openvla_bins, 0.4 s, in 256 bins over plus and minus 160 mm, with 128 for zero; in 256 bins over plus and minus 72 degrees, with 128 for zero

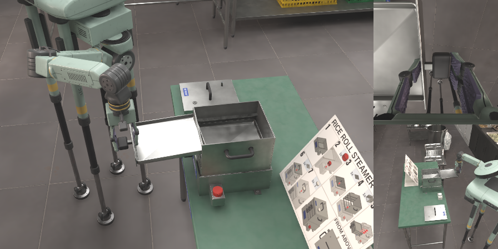R -197 55 1331, 2 75 66, -98 16 -15, 51. Base. Camera 1125, -1 -76 -65

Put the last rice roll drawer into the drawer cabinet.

136 124 134 127 130 130 89 128 128 128
